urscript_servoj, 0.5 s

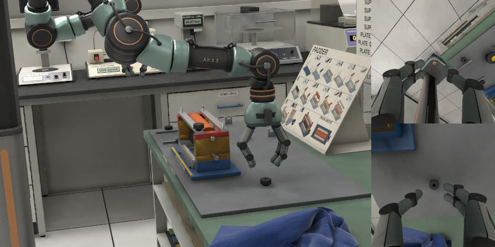R joints 13 28 65 28 -81 -3, 464 -464 894, 0 0 -100, 99 -16 0, 42, tips 0 -30 145, 12 28 146, -12 29 146. L joints -5 27 115 28 -107 137, 380 333 1017, 0 0 -100, 59 -81 0, 32, tips 0 25 146, 12 -24 147, -12 -24 147. Torso joints 924. Base. Camera -188 -1747 1332, 33 92 -23, 94 -35 -5
servoj([0.2351, 0.4900, 1.1289, 0.4853, -1.4147, -0.0495]) # right
rq_move(171) # right
set_thumb([0.000, -0.030, 0.145]) # right
set_index([0.012, 0.028, 0.146]) # right
set_middle([-0.012, 0.029, 0.146]) # right
servoj([-0.0957, 0.4650, 2.0123, 0.4852, -1.8678, 2.3996]) # left
rq_move(190) # left
set_thumb([0.000, 0.025, 0.146]) # left
set_index([0.012, -0.024, 0.147]) # left
set_middle([-0.012, -0.024, 0.147]) # left
set_torso([0.924])
set_base([0.000, 0.000, 0.0000])

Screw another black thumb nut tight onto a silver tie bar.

servoj([0.2976, 0.4370, 0.9124, 0.4396, -1.2667, -0.1189]) # right
servoj([-0.0966, 0.4657, 2.0133, 0.4859, -1.8677, 2.4004]) # left
set_index([0.012, -0.025, 0.147]) # left
set_base([0.000, 0.000, -0.0002])
